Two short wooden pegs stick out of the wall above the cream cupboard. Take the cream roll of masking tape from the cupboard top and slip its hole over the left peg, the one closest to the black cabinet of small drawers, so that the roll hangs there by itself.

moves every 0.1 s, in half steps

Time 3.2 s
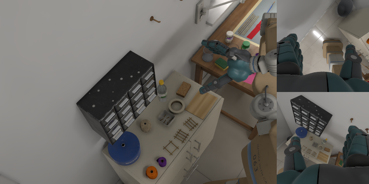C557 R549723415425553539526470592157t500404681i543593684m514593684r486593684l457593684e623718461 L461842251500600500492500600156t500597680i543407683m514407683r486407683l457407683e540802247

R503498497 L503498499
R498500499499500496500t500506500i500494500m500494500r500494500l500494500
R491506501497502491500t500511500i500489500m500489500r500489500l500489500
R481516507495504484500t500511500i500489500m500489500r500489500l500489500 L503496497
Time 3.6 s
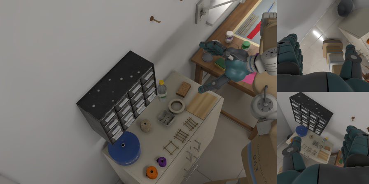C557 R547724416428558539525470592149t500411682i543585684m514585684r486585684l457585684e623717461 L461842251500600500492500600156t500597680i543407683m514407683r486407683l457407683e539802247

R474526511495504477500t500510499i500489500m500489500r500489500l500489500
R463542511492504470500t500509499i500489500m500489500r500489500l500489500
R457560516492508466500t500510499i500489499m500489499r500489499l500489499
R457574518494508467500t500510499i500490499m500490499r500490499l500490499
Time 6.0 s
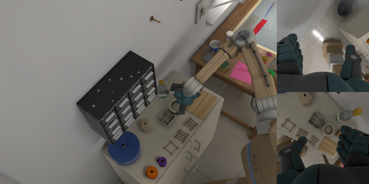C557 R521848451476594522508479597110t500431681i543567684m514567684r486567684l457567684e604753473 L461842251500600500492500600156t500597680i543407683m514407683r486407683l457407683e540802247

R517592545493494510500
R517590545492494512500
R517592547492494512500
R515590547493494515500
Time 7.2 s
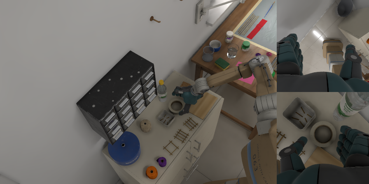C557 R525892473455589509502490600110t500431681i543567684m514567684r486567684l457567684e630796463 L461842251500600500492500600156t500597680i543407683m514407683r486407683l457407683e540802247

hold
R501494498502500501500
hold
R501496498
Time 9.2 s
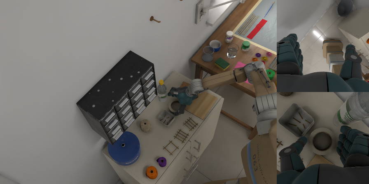C557 R517895475454588510502490599110t500431681i543567684m514567684r486567684l457567684e625804460 L461842251500600500492500600156t500597680i543407683m514407683r486407683l457407683e540802247

R503506499
R503506499
R503506499
R503506499
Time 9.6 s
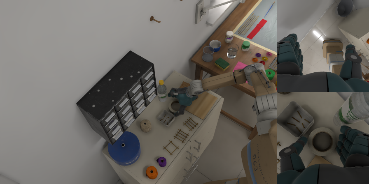C557 R517898475454588510502489599110t500431681i543567684m514567684r486567684l457567684e625806459 L461842251500600500492500600156t500597680i543407683m514407683r486407683l457407683e540802247

R503506499
R503506499
R503506499
R501506496
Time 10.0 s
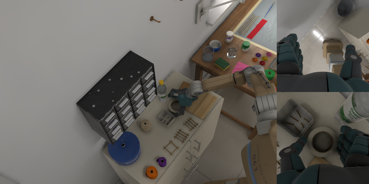C557 R517900475454588510502489599110t500431681i543567684m514567684r486567684l457567684e624808458 L461842251500600500492500600156t500597680i543407683m514407683r486407683l457407683e540802247

R501506496
R503496499
hold
hold
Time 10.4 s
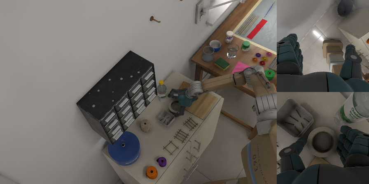C557 R517900475454588511502489599111t500431681i543567683m514567683r486567683l457567683e624808457 L461842251500600500492500600156t500597680i543407683m514407683r486407683l457407683e540802247

hold
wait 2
Rt500501500i500497500m500497500r500497500l500497500
R503496499499500502500t500507500i500492500m500492500r500492500l500492500
Rt500511500i500488500m500488500r500488500l500488500
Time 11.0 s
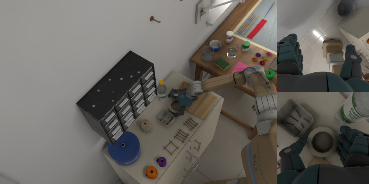C557 R517900475454588511502489599106t500432681i543564683m514564683r486564683l457564683e625808457 L461842251500600500492500600156t500597680i543407683m514407683r486407683l457407683e540802247

Rt500499500i500499500m500499500r500499500l500499500
R501496496t500505500i500499500m500499500r500499500l500500501
Rt500513501i500497501m500497501r500498501l500498501
Rt500519501i500494501m500494501r500494501l500495501
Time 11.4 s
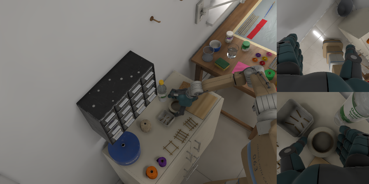C557 R517900475454588511502489599104t500434681i543564684m514564684r486564684l457564684e625808457 L461842251500600500492500600156t500597680i543407683m514407683r486407683l457407683e540802247

Rt500517500l500494500
Rt500517500i500492500m500492500r500491500l500491500
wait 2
R503476497i500492500m500492500
R504454499
R512434502498500506500
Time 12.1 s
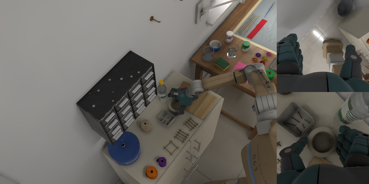C557 R517896475454588510502489599103t500434681i543563684m514563684r486563684l457563684e625804460 L461842251500600500492500600156t500597680i543407683m514407683r486407683l457407683e540802247

R524428503495500511500
R530434505490498518500
R529444509488498524500
R527448513487500527500
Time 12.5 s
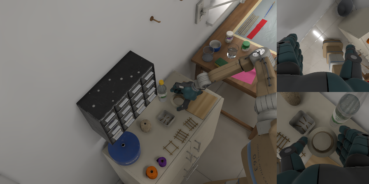C557 R522883476443582505502496600103t500434681i543563684m514563684r486563684l457563684e631783468 L461842251500600500492500600156t500597680i543407683m514407683r486407683l457407683e540802247

R523448513489500530500
R521444515492504533500
R517440514493508536500
R514434509494510538500
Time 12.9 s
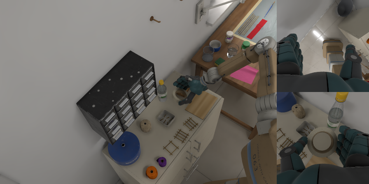C557 R526871480426567501505504600103t500434681i543563684m514563684r486563684l457563684e635768470 L461842251500600500492500600156t500597680i543407683m514407683r486407683l457407683e540802247

R512430508496512539500
R507428511499514537500
R503428509501514538500
R500428508501518536500
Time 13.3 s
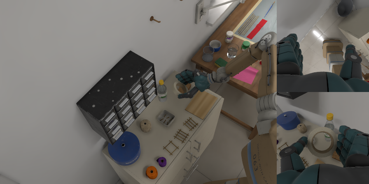C557 R527856483411544508513508599103t500434681i543563684m514563684r486563684l457563684e637761470 L461842251500600500492500600156t500597680i543407683m514407683r486407683l457407683e540802247

R497426510501520536500
R493424510504520535500
R493422510504520535500
R491420508504522535500
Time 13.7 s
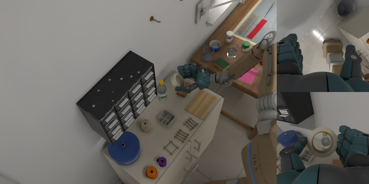C557 R526841486405521523525510596103t500434681i543563684m514563684r486563684l457563684e639760469 L461842251500600500492500600156t500597680i543407683m514407683r486407683l457407683e540802247

R489422509504522535500
R487420508504522533500
R487418508504524533500
R486416510504524533500
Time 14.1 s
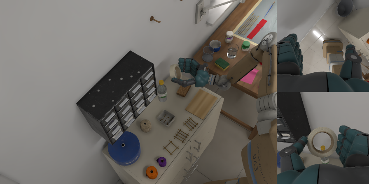C557 R523824489408498539539515591103t500434681i543563684m514563684r486563684l457563684e638762469 L461842251500600500492500600156t500597680i543407683m514407683r486407683l457407683e540802247

R486416510504524533500
R487416508505526531500
R487416508505526531500
R486414510505524531500
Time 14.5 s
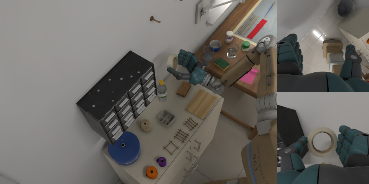C557 R520806492420477556551523583103t500434681i543563684m514563684r486563684l457563684e635768470 L461842251500600500492500600156t500597680i543407683m514407683r486407683l457407683e540802247

R486412510505524531500
R486410510505526531500
R487410508503526530500
R489408509503526530500
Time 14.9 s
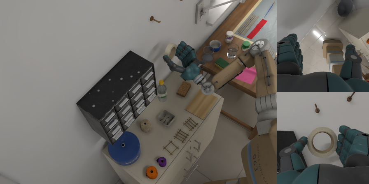C557 R517788495440460569560533572103t500434681i543563684m514563684r486563684l457563684e627774471 L461842251500600500492500600156t500597680i543407683m514407683r486407683l457407683e540802247

R489406509503526530500
R488406511502526528500
R490406512502526528500
R493414510502522526500
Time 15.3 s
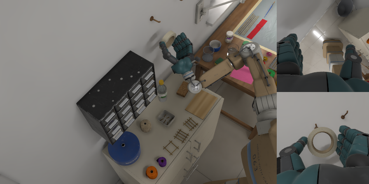C557 R514768498464449578566546560103t500434681i543563684m514563684r486563684l457563684e615779471 L461842251500600500492500600156t500597680i543407683m514407683r486407683l457407683e540802247

R496424507502520521500
R499440504501516517500
R501456503500510513500
R504476501
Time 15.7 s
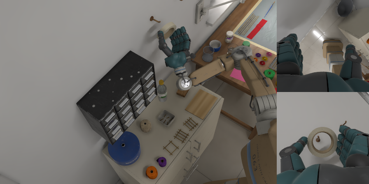C557 R513755499481446582566554552103t500434681i543563684m514563684r486563684l457563684e605782470 L461843251500600500492500600156t500597680i543407683m514407683r486407683l457407683e540802247

hold
R507494498
hold
R504494499
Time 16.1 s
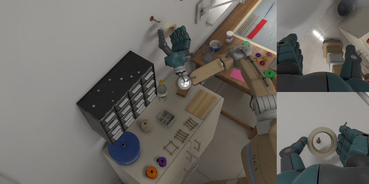C557 R513754499481445582566555552103t500434681i543563684m514563684r486563684l457563684e605782470 L461842251500600500492500600156t500597680i543407683m514407683r486407683l457407683e540802247

R498492506
R491490514499498497500
R486488519
R483486522499496497500
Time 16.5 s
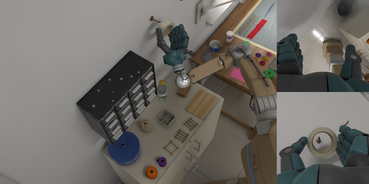C557 R510753502480446582566554552103t500434681i543563684m514563684r486563684l457563684e604780471 L461842251500600500492500600156t500597680i543407683m514407683r486407683l457407683e540802247

R479486527495494494500
R478486529496494492500
R478488529496492492500
R478492529494492492500
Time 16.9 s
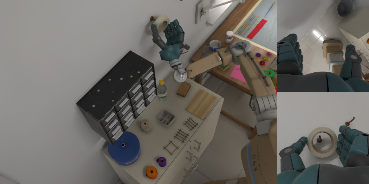C557 R504752509474449582566553554103t500434681i543563684m514563684r486563684l457563684e603773472 L461842251500600500492500600156t500597680i543407683m514407683r486407683l457407683e540802247

R482496524492492491500
R488502517492492491500
R497506510494492492500
R503506503496494492500
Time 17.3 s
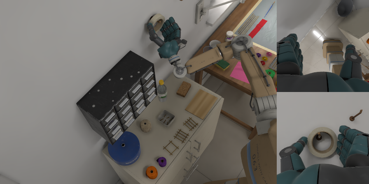C557 R500753513466455582566551555103t500434681i543563684m514563684r486563684l457563684e603764473 L461842251500600500492500600156t500597680i543407683m514407683r486407683l457407683e540802247

R506504500497496495500
R506502500497496497500
hold
hold
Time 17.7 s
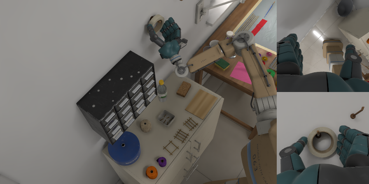C557 R500755513463457582565550556103t500434681i543563684m514563684r486563684l457563684e604759473 L461842251500600500492500600156t500597680i543407683m514407683r486407683l457407683e540802247

hold
R506498500t500513500i500494500m500494500r500494500l500494500
Rt500504500i500498500m500498500r500498500l500498500
Rt500499500i500501500m500501500r500501500l500501500
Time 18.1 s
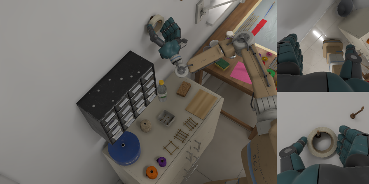C557 R500755514463457582566550556105t500432680i543563683m514563683r486563683l457563683e604759473 L461842251500600500492500600156t500597680i543407683m514407683r486407683l457407683e540802247

Ri500502500m500502500r500502500l500502500
Rt500499500i500502500m500502500r500503500l500502500
Rt500499500i500503500m500503500r500503500l500503500
Rt500496500i500505500m500505500r500506500l500505500
Rt500495500r500506500
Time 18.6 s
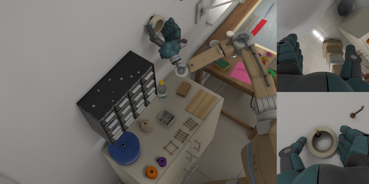C557 R500755514463457582566550556110t500430680i543567684m514567684r486567684l457567684e604759473 L461842251500600500492500600156t500597680i543407683m514407683r486407683l457407683e540802247

Rr500504500
Rt500498500r500502500
R509492497r500501500
R515496492
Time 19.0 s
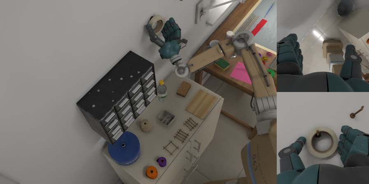C557 R500755514463457582566550556116t500427680i543569684m514569684r486569684l457569684e604759473 L461842251500600500492500600156t500597680i543407683m514407683r486407683l457407683e540802247

R521498486
R532504479501502503500
R541510471501504503500
R551520464
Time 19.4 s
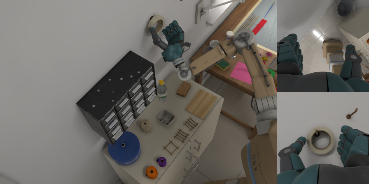C557 R505758509464457582566551556116t500427680i543569684m514569684r486569684l457569684e605757473 L461842251500600500492500600156t500597680i543407683m514407683r486407683l457407683e540802247

R557526459501502503500
R562530455501504503500
R562534455501504503500
R554530460501502503500
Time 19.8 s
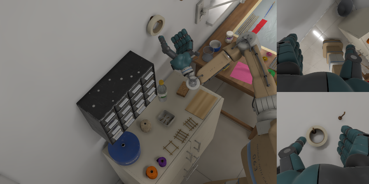C557 R516766499465456583567551555116t500427680i543569684m514569684r486569684l457569684e611763473 L461842251500600500492500600156t500597680i543407683m514407683r486407683l457407683e540802247

R548526467501502503500
R537520474501502503500
R527514479
R516504488
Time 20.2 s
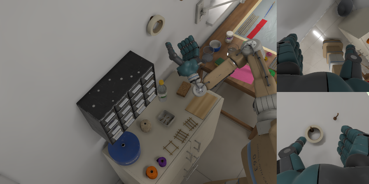C557 R523772494466456583567551554116t500427680i543569684m514569684r486569684l457569684e618775472 L461842251500600500492500600156t500597680i543407683m514407683r486407683l457407683e540802247

hold
hold
hold
hold
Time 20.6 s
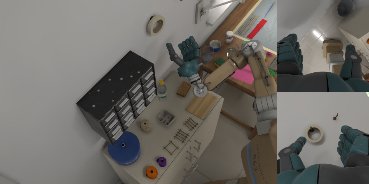C557 R524772493467455583567551554116t500427680i543569684m514569684r486569684l457569684e618775472 L461842251500600500492500600156t500597680i543407683m514407683r486407683l457407683e540802247

R507494498
R509490499
R507490498
hold
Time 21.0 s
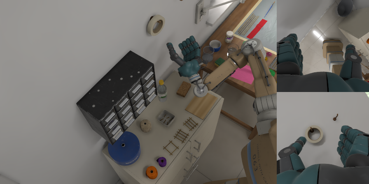C557 R524772493467455583567551554116t500427680i543569684m514569684r486569684l457569684e618773472 L461842251500600500492500600156t500597680i543407683m514407683r486407683l457407683e540802247

hold
hold
hold
hold
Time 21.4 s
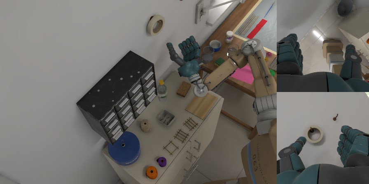C557 R524772493467455583567551554116t500427680i543569684m514569684r486569684l457569684e618773472 L461842251500600500492500600156t500597680i543407683m514407683r486407683l457407683e540802247

hold
hold
hold
hold
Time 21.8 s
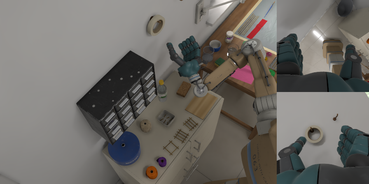C557 R524772493467455583567551554116t500427680i543569684m514569684r486569684l457569684e618773472 L461842251500600500492500600156t500597680i543407683m514407683r486407683l457407683e540802247

done
